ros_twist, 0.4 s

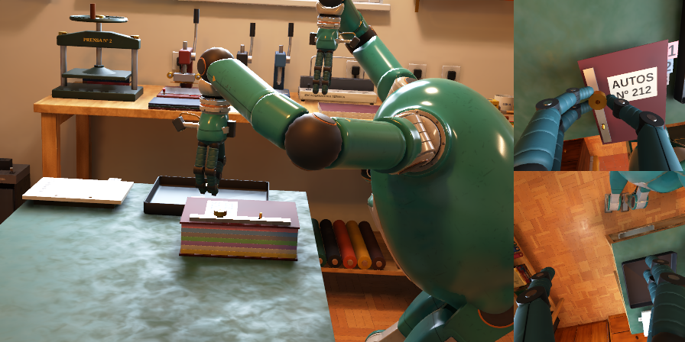R 309 -226 280, 0 0 -100, 0 100 0, 126, tips 0 -75 146, 12 74 147, -12 74 147. L 446 342 141, 1 0 -100, -5 -100 0, 15, tips 0 16 145, 12 -16 146, -12 -16 146. Base. Camera 69 1699 538, 20 -95 -25, -97 -22 5

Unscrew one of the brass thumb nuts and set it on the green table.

right_twist: {linear: {x: 0.000, y: 0.000, z: 0.000}, angular: {x: 0.00, y: 0.00, z: 0.00}}
right_gripper: {position: 0.126}
right_thumb: {thumb_x: 0.000, thumb_y: 0.000, thumb_z: 0.000}
right_index: {index_x: 0.000, index_y: 0.000, index_z: 0.000}
right_middle: {middle_x: 0.000, middle_y: 0.000, middle_z: 0.000}
left_twist: {linear: {x: 0.226, y: 0.025, z: 0.000}, angular: {x: -0.01, y: 0.01, z: -0.84}}
left_gripper: {position: 0.000}
left_thumb: {thumb_x: 0.000, thumb_y: -0.003, thumb_z: 0.000}
left_index: {index_x: 0.000, index_y: 0.003, index_z: 0.000}
left_middle: {middle_x: 0.000, middle_y: 0.000, middle_z: 0.000}
cmd_vel: {linear: {x: 0.000, y: 0.000}, angular: {z: 0.000}}
